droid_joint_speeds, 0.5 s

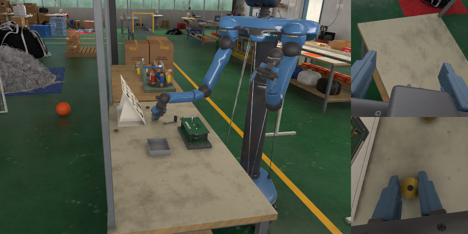R joints 28 21 73 -33 -90 -97, 456 -557 822, -21 -51 -84, -92 39 0, 27. L joints 0 32 135 0 -109 18, 601 214 1240, 84 0 -54, 16 -95 25, 94. Torso joints 686. Base. Camera 2014 640 1621, -78 -51 -37, -56 83 3

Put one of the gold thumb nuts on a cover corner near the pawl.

[-0.03, -0.07, 0.29, 0.03, -0.15, -0.20, 1.00, 0.00, 0.00, 0.00, 0.00, 0.00, 0.00, 0.00, 0.000, 0.000, 0.000, 0.000]
